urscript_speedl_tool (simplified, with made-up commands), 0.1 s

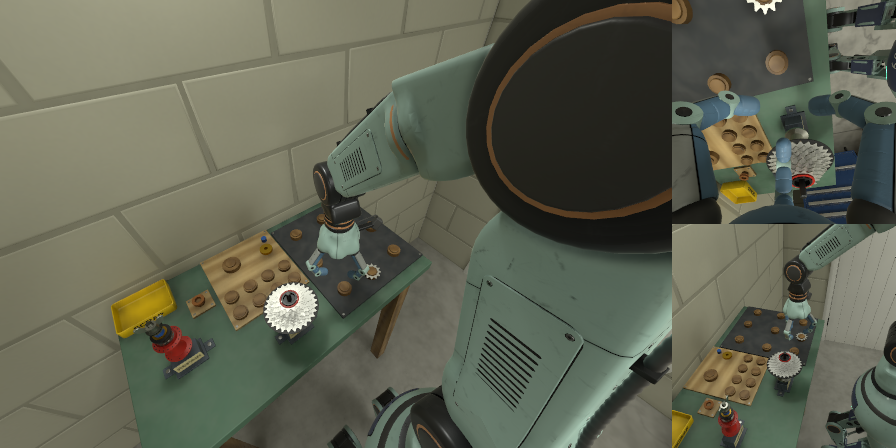R 6 507 353, 0 100 -1, -10 -1 -99, 53, tips 0 -34 136, 30 18 136, -30 17 136. Base. Camera 645, 0 71 70, 100 0 0

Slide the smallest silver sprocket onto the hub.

speedl(in_tool([0.138, -0.139, 0.134, 0.01, 0.00, 0.26]), a=5)
rq_move(159)
set_thumb([0.000, 0.000, 0.000])
set_index([0.000, 0.000, 0.000])
set_middle([0.000, 0.000, 0.000])
set_base([0.000, 0.000, 0.00])
